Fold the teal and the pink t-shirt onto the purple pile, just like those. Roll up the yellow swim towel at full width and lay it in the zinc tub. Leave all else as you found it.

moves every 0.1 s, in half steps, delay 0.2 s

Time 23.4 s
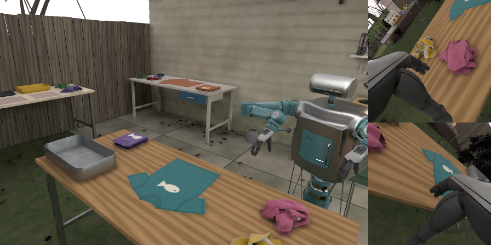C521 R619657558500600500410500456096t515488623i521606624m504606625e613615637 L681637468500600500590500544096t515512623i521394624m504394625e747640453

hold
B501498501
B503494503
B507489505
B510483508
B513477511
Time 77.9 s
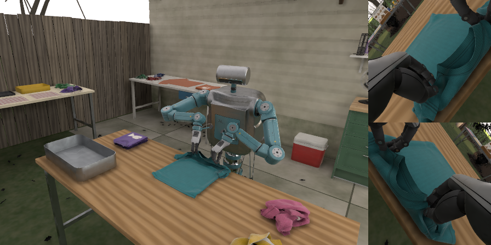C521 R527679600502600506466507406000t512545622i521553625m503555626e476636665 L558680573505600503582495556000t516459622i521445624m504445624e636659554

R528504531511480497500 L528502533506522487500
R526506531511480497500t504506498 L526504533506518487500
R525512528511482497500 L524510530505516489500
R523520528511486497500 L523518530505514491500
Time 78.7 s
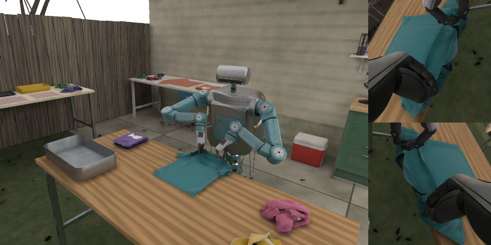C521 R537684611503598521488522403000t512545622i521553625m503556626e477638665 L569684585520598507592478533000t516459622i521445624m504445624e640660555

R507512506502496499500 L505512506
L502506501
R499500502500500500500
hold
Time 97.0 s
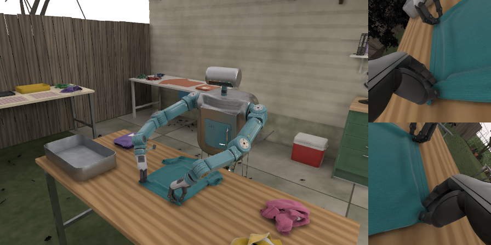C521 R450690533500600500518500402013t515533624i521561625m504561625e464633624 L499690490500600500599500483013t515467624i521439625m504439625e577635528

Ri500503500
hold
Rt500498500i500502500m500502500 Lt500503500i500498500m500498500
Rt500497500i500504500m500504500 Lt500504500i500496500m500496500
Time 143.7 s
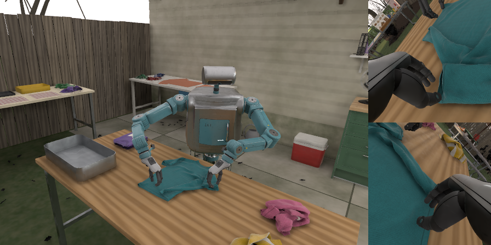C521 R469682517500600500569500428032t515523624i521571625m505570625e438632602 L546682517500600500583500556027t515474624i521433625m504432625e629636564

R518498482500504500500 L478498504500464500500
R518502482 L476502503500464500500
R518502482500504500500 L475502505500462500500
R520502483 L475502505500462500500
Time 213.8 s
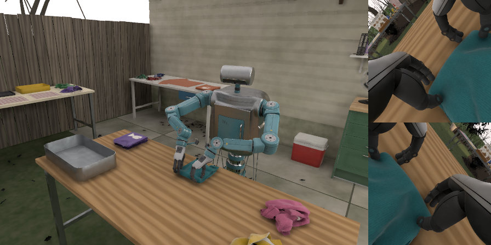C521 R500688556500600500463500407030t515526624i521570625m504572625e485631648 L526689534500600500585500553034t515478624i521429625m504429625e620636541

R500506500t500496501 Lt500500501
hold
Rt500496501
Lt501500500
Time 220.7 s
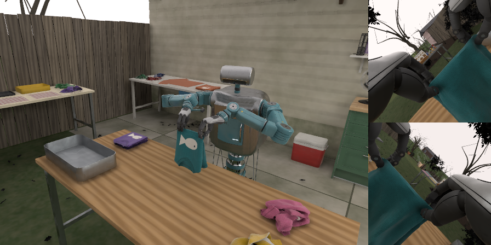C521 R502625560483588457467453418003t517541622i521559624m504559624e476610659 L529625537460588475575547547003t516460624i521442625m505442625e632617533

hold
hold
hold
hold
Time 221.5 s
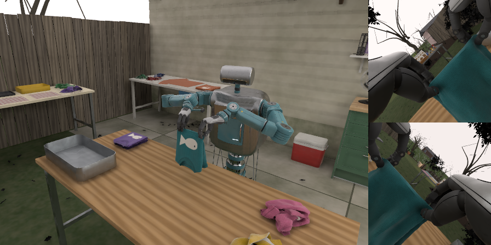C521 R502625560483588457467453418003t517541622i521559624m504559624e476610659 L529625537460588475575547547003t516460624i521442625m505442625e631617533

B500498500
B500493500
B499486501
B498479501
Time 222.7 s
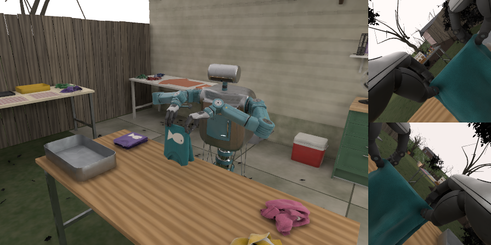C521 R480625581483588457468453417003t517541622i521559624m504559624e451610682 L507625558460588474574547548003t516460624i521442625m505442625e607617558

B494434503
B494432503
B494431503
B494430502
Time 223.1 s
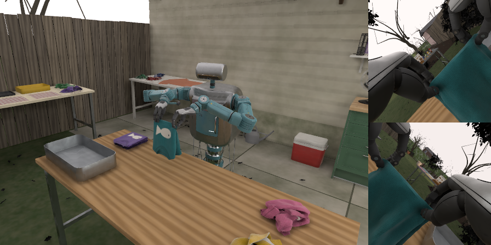C521 R460625599484588456469453417003t517541622i521559624m504559624e430610701 L487625577461588474574547548003t516460624i521442625m505442625e587617578

B493429502
B493429503
B494430503
B494433502
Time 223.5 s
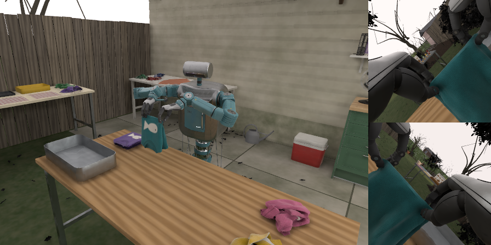C521 R438625620484589456469453417003t517541622i521559624m504559624e407610722 L465625598461588474574547549003t516460624i521442625m505442625e565617599

B494435502
B495438503
B495442503
B495446502
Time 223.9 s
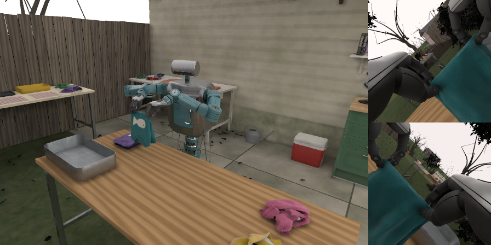C521 R417625639484588456470453417003t517541622i521559624m504559624e385610740 L444625618461588473573547549003t516460624i521442625m505442625e544617619

B495451501
B496456501
B497462502
B497468502
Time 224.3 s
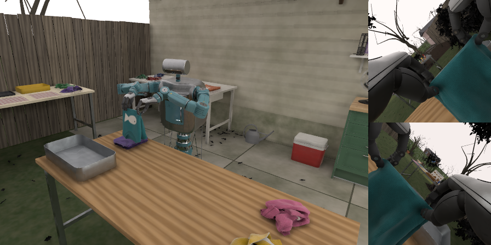C521 R400625655485588456470453417003t517541622i521559624m504559624e369610755 L428625633461588473573547550003t516460624i521442625m505442625e528617634

B497474501
B498481500
B499488500
B500495500
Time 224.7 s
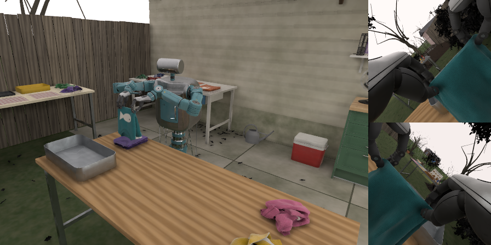C521 R390625663485588456471453417003t517541622i521559624m504559624e360610762 L418625642461588473573547550003t516460624i521442625m505442625e520617642

hold
hold
hold
hold
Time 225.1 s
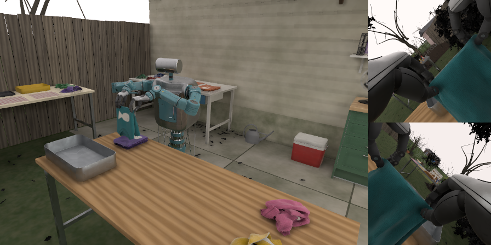C521 R389625664485588456471453416003t517541622i521559624m504559624e359610763 L417625643461588473573547550003t516460624i521442625m505442625e519617643

hold
hold
hold
hold
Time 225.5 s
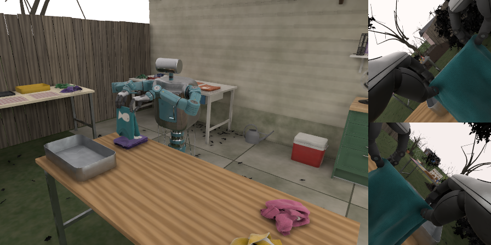C521 R389625664485588456471453416003t517541622i521559624m504559624e359610763 L417625643461588473573547550003t516460624i521442625m505442625e519617643

hold
hold
hold
hold
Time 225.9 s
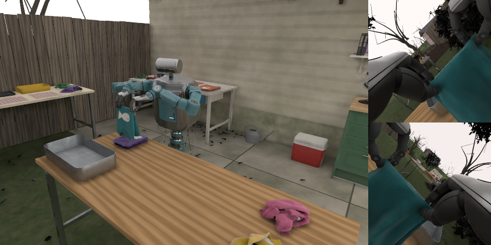C521 R389625664485588456471453417003t517541622i521559624m504559624e359610763 L417625643461588473573547550003t516460624i521442625m505442625e519617643

hold
hold
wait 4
R493500494 L495500494
R488500486 L488500486
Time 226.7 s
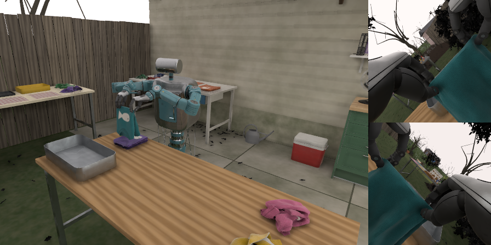C521 R389625664485588456471453416003t517541622i521559624m504559624e359610763 L417625643461588473573547550003t516460624i521442625m505442625e519617643

R480500475498500501500 L480500475499500502500
R474500469495500503500 L476500470497500503500
R471502464495500503500 L471502464496500505500
R470502462493498502500 L470502462496498505500
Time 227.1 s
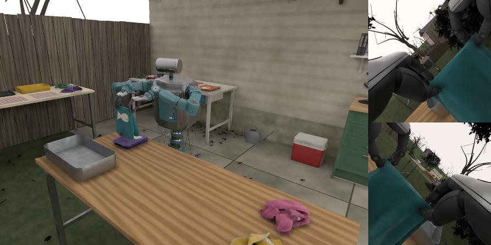C521 R385625660484588455471452417003t517541622i521559624m504559624e359611762 L413625639461588473572548550003t516460624i521442625m505442625e517617643

R468502461493498502500 L470502462496498507500
R469502464493500502500 L469502464496500507500
R470502466491500502500e505504489 L471502464496500507500
R470504466491500503500 L473504465496500507500
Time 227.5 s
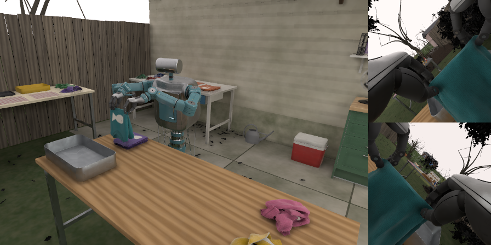C521 R379626652483586451472449419003t517541622i521559624m504559624e360613759 L407626631458586470570552549003t516460624i521442625m505442625e513619644

R471512464488500505500 L473512465493500508500
R473522465488500505500 L473522463493500510500e490518505
R479530473491500503500 L479532473493500510500e494522505
R489536488493500502500 L489536486
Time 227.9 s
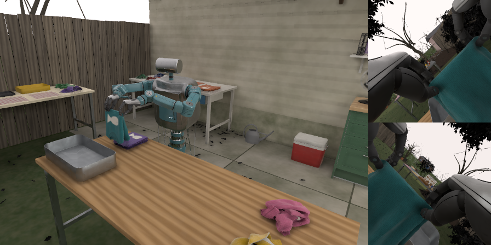C521 R372628644481581445474442423003t517541622i521559624m504559624e362616757 L400628623452581467567558547003t516460624i521442625m505442625e510622645

R504538507496500501500 L506538508497500503500
R518534524 L518532524
R525526535 L528526533
R528518538 L528520538
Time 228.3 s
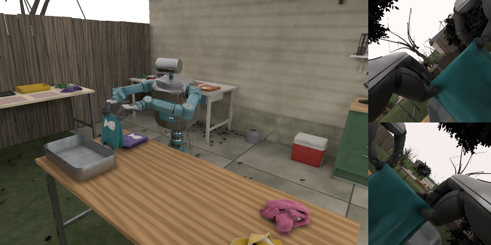C521 R371635643480579442475439425003t517541622i521559624m504559624e362622759 L399635622450579465565561545003t516460624i521442625m505442625e512627646

R528514540e493508525 L528516540
R529514542e493506525 L530514540
R529514542e493510523 L532512541
R530514540500500500500e494512521 L530514540
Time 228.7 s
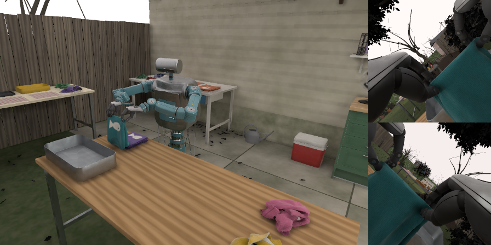C521 R377639651480579442475438425003t517541622i521559624m504559624e360625764 L405639630449579465565562545003t516460624i521442625m505442625e517631647

R528516538 L528516538
R527518537 L527518537
R527520537 L527522537e520512504
R527524537 L527524537
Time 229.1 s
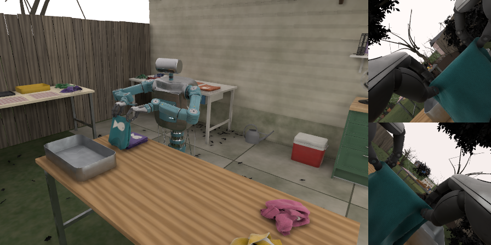C521 R384642660480579442475438426003t517541622i521559624m504559624e359628768 L412642639449579464565562545003t516460624i521442625m505442625e522635647

R527526537 L527524537
R525526535 L525524535
R522524532 L523524530
R519522527 L519522527
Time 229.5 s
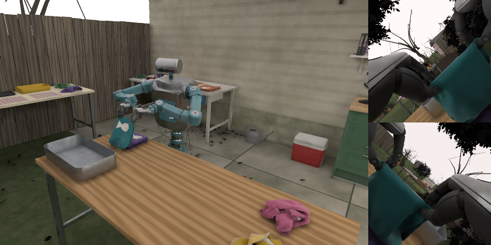C521 R389647668480579442474438425003t517541622i521559624m504559624e360632772 L417647646450579465565562545003t516460624i521442625m505442625e526639648

R513516519e500506508 L513518520
R509512513e499500504 L509512513
L505506506
R501502502
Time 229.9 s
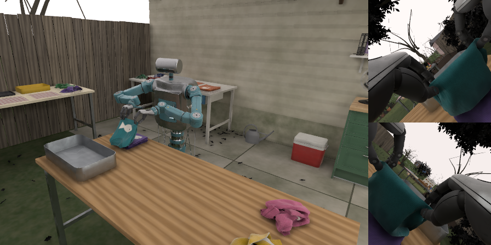C521 R393651672480579442475438426003t517541622i521559624m504559624e360634774 L421651652450579465565562545003t516460624i521442625m505442625e527642650

hold
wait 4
R503502503 L503502503
R508506509 L508506509
R512512516 L512512516
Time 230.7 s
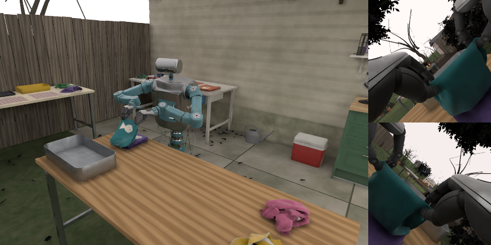C521 R393651673480579442475438425003t517541622i521559624m504559624e360634774 L421651652450579465565562545003t516460624i521442625m505442625e528642650

R515516521 L515516521e509506505
R516522524502500499500 L518520522502500499500
R518524524 L520524525
R518526524 L518526524
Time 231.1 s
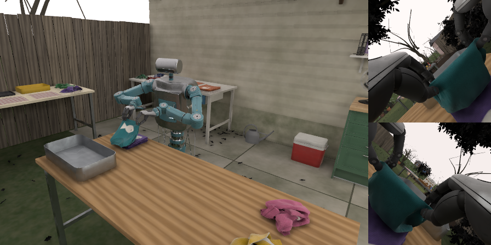C521 R396655677480579442474439425003t517541622i521559624m504559624e360637776 L424655656450579465565561545003t516460624i521442625m505442625e530644651

R516526524502500501500 L517526522501500498500
R517526522504500499500 L515528519501500496500
R515528519 L515528519
R513530519502500499500 L513530519503500497500
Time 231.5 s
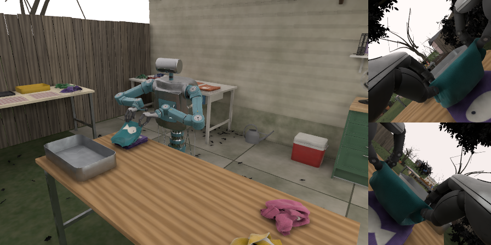C521 R400660682481580443474440424003t517541622i521559624m504559624e362640779 L428659660451580466565560546003t516460624i521442625m505442625e532647653

R512530516502500499500 L511530518
R512530516504500499500e503510505 L511530518503500497500e505510506
R512532516504500499500e503508503 L512532516503500497500
R511534514505500497500 L511534514503500497500
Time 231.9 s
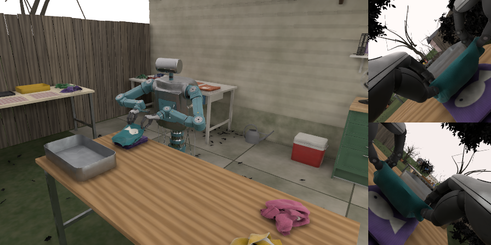C521 R402666685481581445474442423003t517541622i521559624m504559624e363643780 L430666664452581467567558547003t516460624i521442625m505442625e534650655

R509536513505500497500 L509534513502500494500
R507532511504500499500 L507532511502500494500
R506528508504500499500 L506528508503500497500
R505520506504500499500 L505522506503500497500
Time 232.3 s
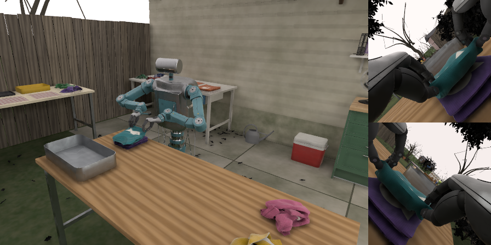C521 R405673688482583448473445421003t517541622i521559624m504559624e364646782 L433673667455584468569555548003t516460624i521442625m505443625e535653657

R503514503 L503514503
R499508502 L499506502
hold
hold
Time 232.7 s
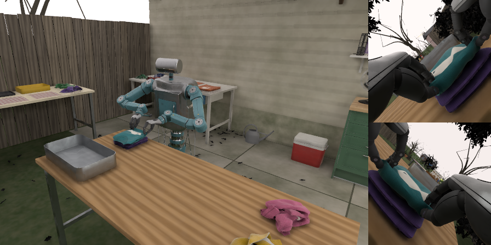C521 R405677689483585450473447420003t517541622i521559624m504559624e365648782 L433677668457585469569553549003t516461624i521442625m505443625e535654658

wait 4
R497504495 L499506496
R496508493 L496510493
R497508495 L498508493
R499504498
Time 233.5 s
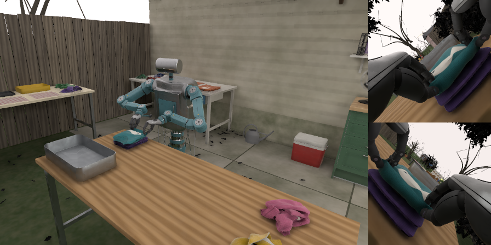C521 R405678689483585450473447420003t517541622i521559624m504559624e365648782 L433678668457585469569553548003t516461624i521442625m505443625e535654658

R500500500502500499500 Lt500493498i500507498m500503499
R500500500 L500502500501500498500t499500499i500501499m500500499
R499500502t499502500i500496500m500499500 Lt499506501i500497500m500496500
Rt499495502i500501501m500503501 L501500502502500499500m500498500
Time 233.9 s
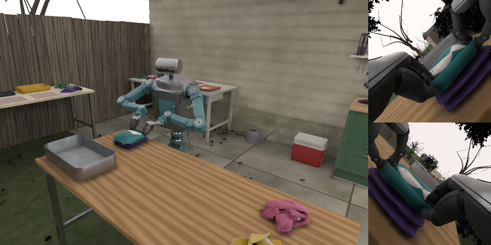C521 R405678688483585450473448419003t517541622i521559624m504559624e365648782 L433678667457585470570553549004t516461624i521443625m504442625e536654658

R501500502502500499500t499489502i500505501m500505501 L501498502502500499500t499510500i500493500m500493500
R503500503504500499500t499491502i500504501m500504501 L501498502503500497500t500505500i500497500m500497500
R505496504507500498500t499490500i500508500m500505500 L503496505504500495500t500506500i500494500m500494500
R507492506511500497500t500497500i500503500m500502500 L504492507507500492500t500502500i500498500m500498500
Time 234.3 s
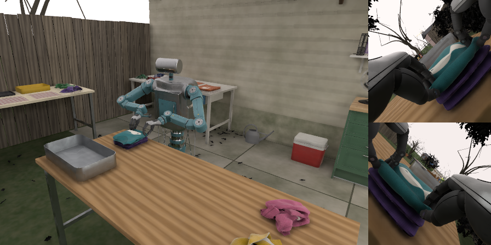C521 R405678689483586451472449419013t516534624i521562625m504562625e365647782 L433678668458586471570551549017t515469624i521437625m504438625e535654658

R510484509521500492500t500495500i500505500m500505500 L507484511511500483500t500504500i500496500m500496500e478478483
R511476512528500490500t500498500i500501500m500502500 L511476514518500474500t500502500
R508468509530500490500t500496500i500504500m500504500e489462461 L508470509519500472500t500504500i500496500m500496500
R501466502528500491500t500498500i500501500m500502500e489460461 L504466501518500476500
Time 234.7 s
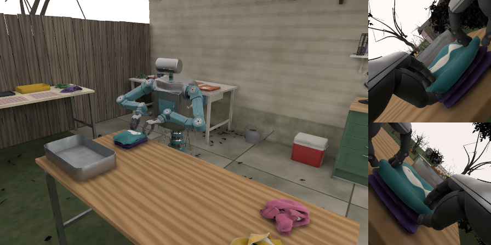C521 R407676691487591462470459414025t515527624i521567625m504567625e364644778 L435676670466591476575541552025t515473624i521433625m504433625e531650655

R494462498525500493500t500496500i500504500m500504500e486458469 L500462492514500479500t500504500i500496500m500496500
R487458496523500492500t500498500i500502500m500502500 L500458487512500481500i500498500
R478450496519500491500t500496500i500504500m500504500 L501450482511500483500t500504500i500497500m500497500
R475446495519500493500t500498500i500502500m500502500 L501446475511500484500m500498500
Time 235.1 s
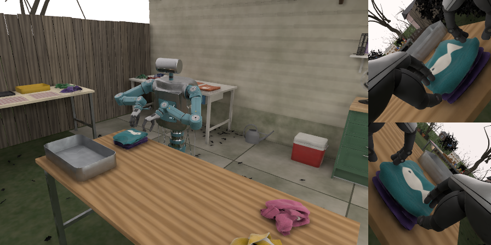C521 R407669692493598480469479408032t515524624i521570625m504570625e361635771 L436669670483598488580521556033t515477624i521429625m504429625e524643651

R471448493516500496500t500496500i500503500m500503500 L498448470510500486500t501503500i500497500m500497500
R473454492511500497500 L498454470507500490500t501502500
R477466493507500496500i500502500m500502500 L499464477504500493500
R483474495505500497500 L498474485503500497500t500501500
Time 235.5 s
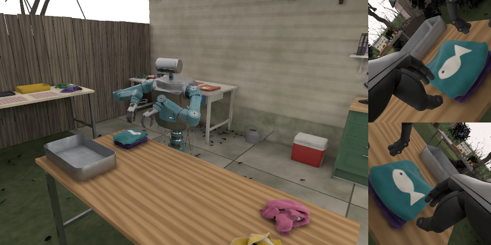C521 R401658691497600492468491406038t515520624i521574625m504574625e359627769 L437658665493600495582508557039t515480624i521426625m504426625e521635647

R490486497 L498486491
hold
hold
hold
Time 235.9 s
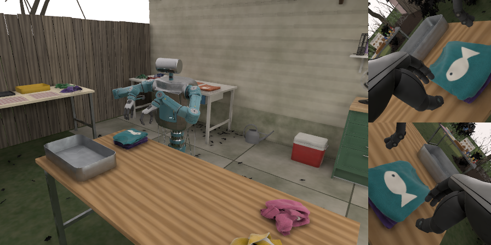C521 R399654691498600495468495405041t515519624i521575625m504575625e359625769 L436653662496600497582505557041t515481624i521425625m504425625e520633647

hold
hold
L500502500
hold
L500502500
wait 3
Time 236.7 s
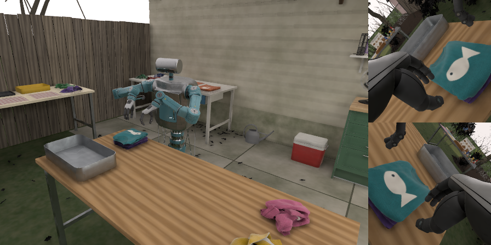C521 R399654691498600495468495406041t515519624i521575625m504575625e359625769 L436654662496600497582505557041t515481624i521425625m504425625e520633647

B500501500
B500504500
B501508500
R501500498 L502500499 B501513499
B501518499
B501522499
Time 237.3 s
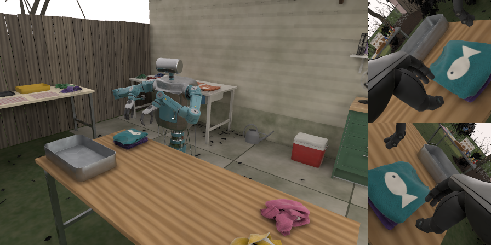C521 R400654689498600495468495406041t515519624i521575625m504575625e361625767 L438654661496600497582505557041t515481624i521425625m504425625e523633644

B502525499
B502529499
B502533499
B502537499
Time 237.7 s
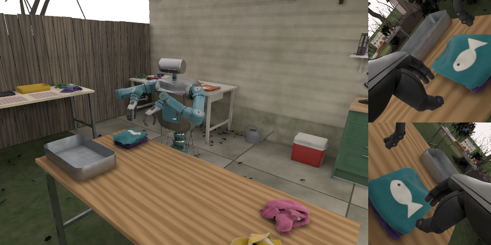C521 R409654682498600495467495406041t515519624i521575625m504575625e369625760 L447654653496600497582505557041t515481624i521425625m504425625e531633637

B502541498
B503545498
B503548498
B503551498
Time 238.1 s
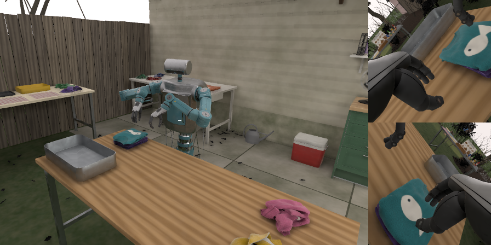C521 R422654671498600495467495406041t515519624i521575625m504575625e383625749 L460654642496600497582505557041t515481624i521425625m504425625e544633626

B504554498
B504557498
B504559498
B504562498
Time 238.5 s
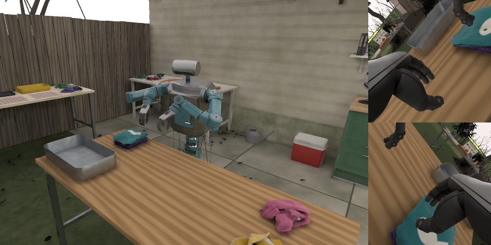C521 R438654658498600495466495406041t515519624i521575625m504575625e401625734 L475654629496600497583505556041t515481624i521425625m504425625e561633610

B504564498
B504566497
B504568497
B505570497
